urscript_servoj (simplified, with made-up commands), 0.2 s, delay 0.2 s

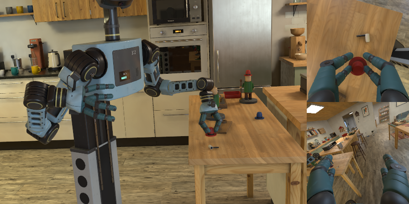R joints -33 15 75 135 -58 88 -121, 286 -364 358, 75 64 -19, 56 -76 -33, 112, tips 19 -66 131, 19 66 131, -19 66 131, -19 -66 131. L joints -27 37 16 124 54 -84 49, 348 322 65, 22 -26 -94, -77 -63 0, 21, tips 19 19 131, 19 -18 131, -19 -22 132, -19 22 132. Torso joints 811. Base. Camera 953 -1235 599, -49 84 -22, 87 49 -7
right: servoj([-0.5677, 0.2555, 1.3064, 2.3485, -1.0203, 1.5395, -2.1093])
right: rq_move(0)
right: set_thumb([0.019, -0.066, 0.131])
right: set_index([0.019, 0.066, 0.131])
right: set_middle([-0.019, 0.066, 0.131])
right: set_ring([-0.019, -0.066, 0.131])
left: servoj([-0.4780, 0.6535, 0.2831, 2.1630, 0.9421, -1.4583, 0.8467])
left: rq_move(208)
left: set_thumb([0.019, 0.019, 0.131])
left: set_index([0.019, -0.018, 0.131])
left: set_middle([-0.019, -0.022, 0.132])
left: set_ring([-0.019, 0.022, 0.132])
set_torso([0.811])
set_base([0.000, 0.000, 0.0000])

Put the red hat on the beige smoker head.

left: servoj([-0.4744, 0.6619, 0.2998, 2.1838, 0.9593, -1.4844, 0.8614])
left: set_middle([-0.019, -0.010, 0.128])
left: set_ring([-0.019, 0.010, 0.128])
set_base([0.000, 0.000, 0.0001])
